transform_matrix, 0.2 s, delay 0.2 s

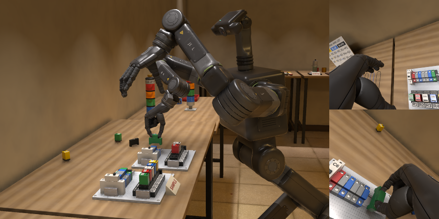R 378 -123 97, 0 1 -100, 89 -45 -1, 11, tips 15 27 124, 15 60 125, 7 45 63, -10 42 56, -22 42 51. L 486 233 337, 0 0 -100, -100 0 0, 96, tips 15 12 123, 21 -106 124, 4 -106 125, -13 -107 122, -28 -104 102. Base. Camera 689 1307 502, -24 -95 -20, -97 25 -3
right matrix: 0.453 0.891 -0.003 0.378 0.891 -0.453 0.006 -0.123 0.004 -0.006 -1.000 0.097; gripper: 0.011; thumb: 0.015 0.027 0.124; index: 0.015 0.060 0.125; middle: 0.007 0.045 0.063; ring: -0.010 0.042 0.056; little: -0.022 0.042 0.051
left matrix: 0.001 -1.000 -0.001 0.486 -1.000 -0.001 -0.003 0.233 0.003 0.001 -1.000 0.337; gripper: 0.096; thumb: 0.015 0.012 0.123; index: 0.021 -0.106 0.124; middle: 0.004 -0.106 0.125; ring: -0.013 -0.107 0.122; little: -0.028 -0.104 0.102
base: 0.000 0.000 0.000

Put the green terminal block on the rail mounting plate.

right matrix: 0.445 0.895 -0.006 0.376 0.895 -0.445 0.006 -0.122 0.003 -0.008 -1.000 0.075; gripper: 0.000; thumb: 0.017 0.042 0.120; index: 0.018 0.047 0.121; middle: 0.006 0.045 0.062; ring: -0.011 0.043 0.055; little: -0.021 0.041 0.051
left matrix: 0.001 -1.000 -0.002 0.486 -1.000 -0.001 -0.004 0.233 0.004 0.002 -1.000 0.337
